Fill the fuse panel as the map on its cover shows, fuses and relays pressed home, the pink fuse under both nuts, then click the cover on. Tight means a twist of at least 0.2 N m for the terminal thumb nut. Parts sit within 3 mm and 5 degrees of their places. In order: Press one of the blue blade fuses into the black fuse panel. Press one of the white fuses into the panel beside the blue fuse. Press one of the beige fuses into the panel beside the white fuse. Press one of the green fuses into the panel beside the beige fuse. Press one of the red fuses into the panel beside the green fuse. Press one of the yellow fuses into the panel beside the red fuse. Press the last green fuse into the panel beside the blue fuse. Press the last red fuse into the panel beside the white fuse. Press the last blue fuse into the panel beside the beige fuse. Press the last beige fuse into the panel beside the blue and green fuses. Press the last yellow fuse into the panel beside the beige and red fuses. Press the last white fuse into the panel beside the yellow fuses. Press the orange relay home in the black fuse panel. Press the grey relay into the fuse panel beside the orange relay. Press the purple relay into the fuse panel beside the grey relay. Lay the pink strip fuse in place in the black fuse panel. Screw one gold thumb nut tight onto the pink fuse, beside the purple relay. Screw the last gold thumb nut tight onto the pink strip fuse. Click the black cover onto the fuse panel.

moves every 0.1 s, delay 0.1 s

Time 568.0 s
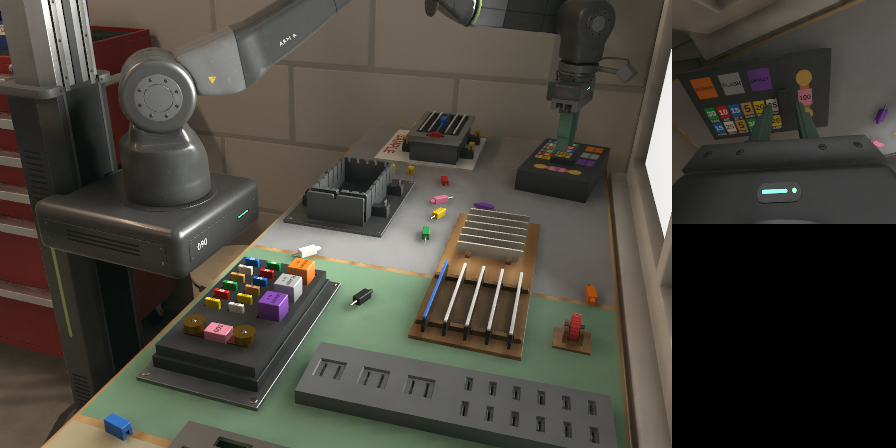C526 R609598537499600500444500417031e519516529

R499504500500498500500
R499509500500495499500
R499513500500495499500
R499511499
R499510499500499500500
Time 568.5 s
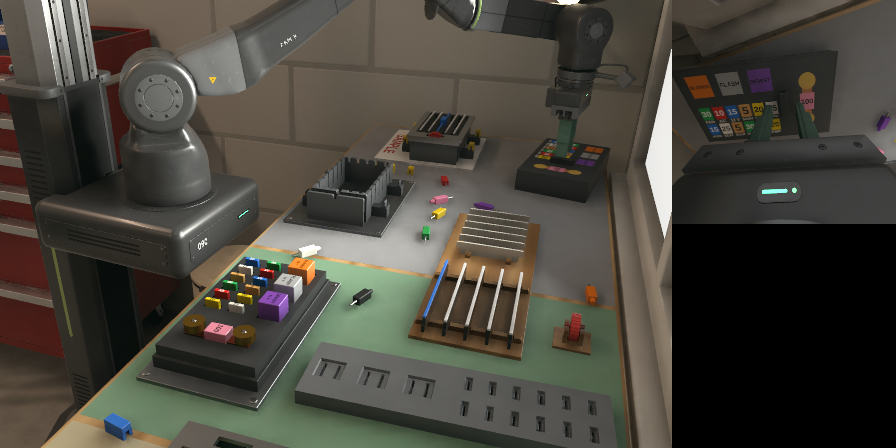C526 R609602538500600500448500415031e520517529

R499507500
R499504500
R499501500500500500469
hold
hold
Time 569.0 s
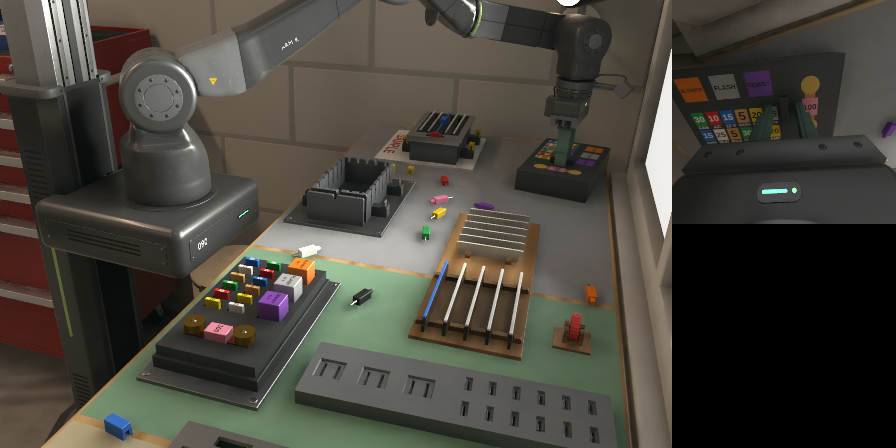C526 R609606538500600500449500414031e521519529

hold
hold
hold
hold
hold
R498497499
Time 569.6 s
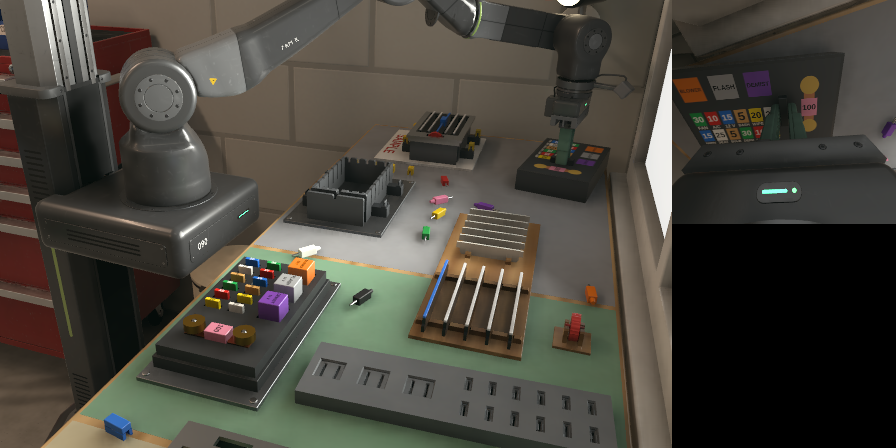C526 R609606538500600500449500414011e521519529

R498489499
R498476499
R496462497
R491454492
R476460478
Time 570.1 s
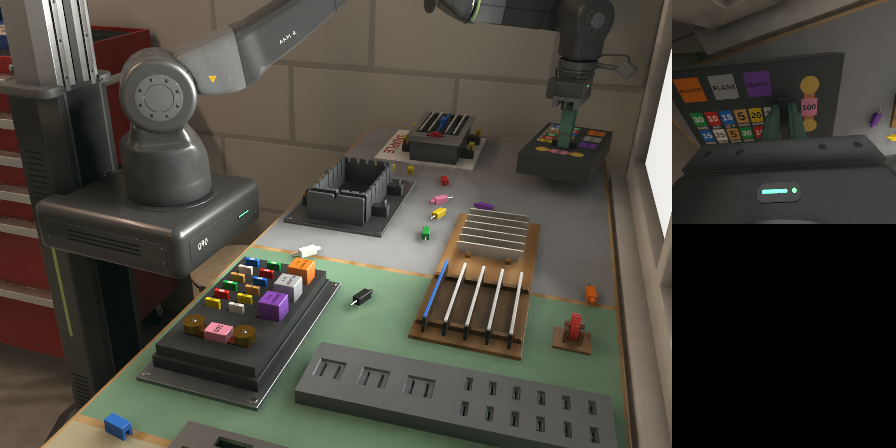C526 R608595537500600500449500414011e519514528

R462473465501499500500
R455485457501498500500
R453493456500498500500
R453497456499498500500
R453498456500498500500
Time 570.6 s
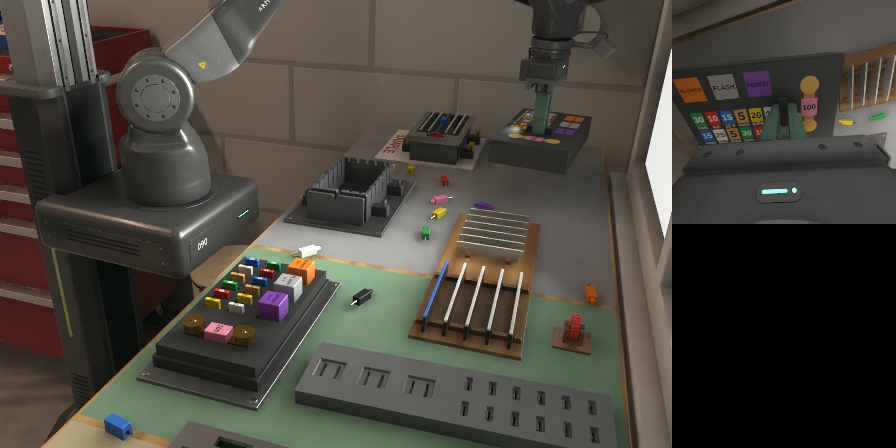C526 R584585514501600500452500412011e500485515

R453499456500498500500
R453499456500498500500
R452498456500498501500
R452498456
R453498456500499500500
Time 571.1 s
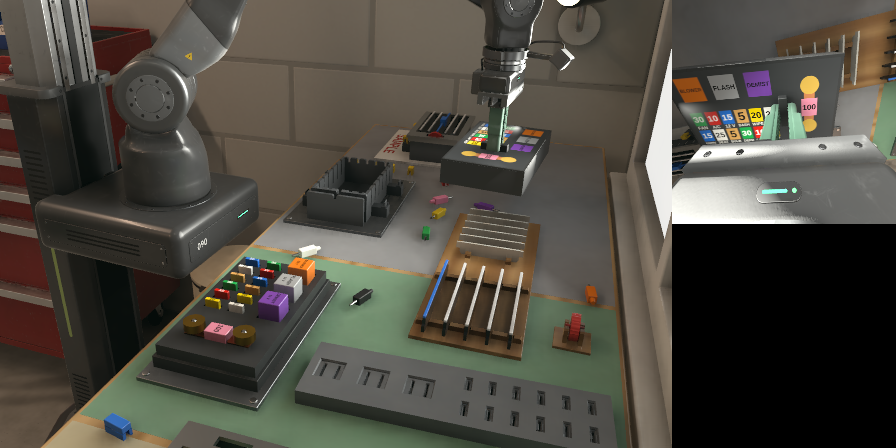C526 R559585491500600501455501411011e485471504

R454499456500498500500
R453499456499498500500
R453499456499498500500
R453498457500498500500
R453499456
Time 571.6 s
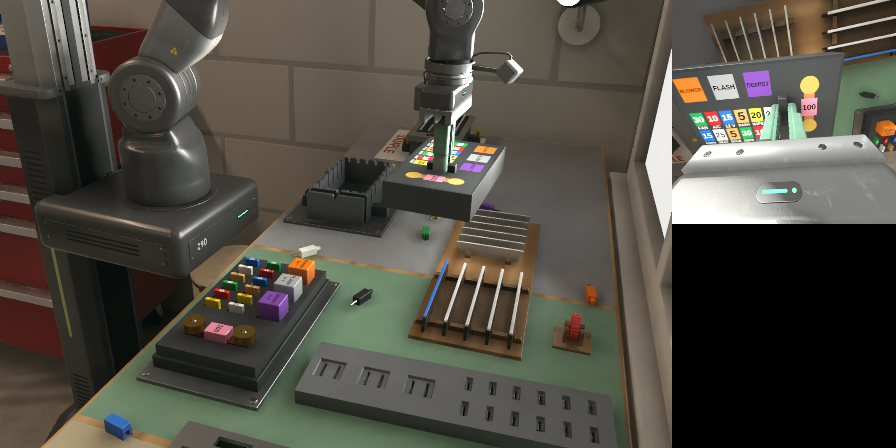C526 R536585469501600500458501409011e473465496

R454499456500499501500
R454498456499498501500
R454499456499498500500
R453499456500498500500
R453499456
